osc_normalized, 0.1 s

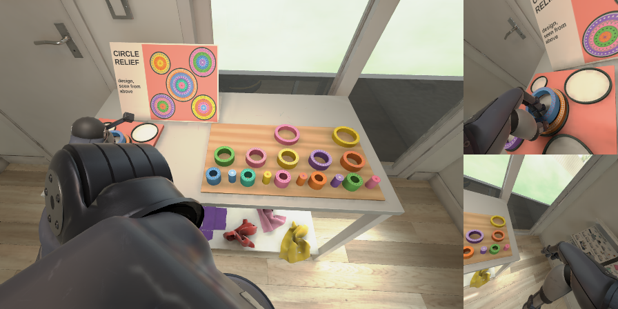R 498 -101 348, 0 0 -100, 100 0 0, 96, tips 15 -12 123, 21 106 124, 4 106 125, -13 107 122, -28 104 102. L 85 691 57, 0 9 -100, -4 -99 -9, 7, tips 14 -35 124, 25 -56 126, 6 -58 126, -10 -43 56, -22 -42 50. Base. Head 49 52. Camera 99 57 610, 40 47 -79, 75 -66 0

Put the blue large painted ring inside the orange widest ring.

[0.000, 0.000, 0.000, 0.000, 0.000, 0.000, -1.00, 0.000, 0.000, 0.000, 0.000, 0.000, 0.000, 0.000, 0.000, 0.000, 0.000, 0.000, 0.000, 0.000, 0.000, 0.000, -0.004, 0.001, -0.008, 0.000, 0.000, 0.000, 1.00, 0.000, 0.000, 0.000, 0.000, 0.000, 0.000, 0.000, 0.000, 0.000, 0.000, 0.000, 0.000, 0.000, 0.000, 0.000, 0.000, 0.000, 0.000, 0.000, 0.000]
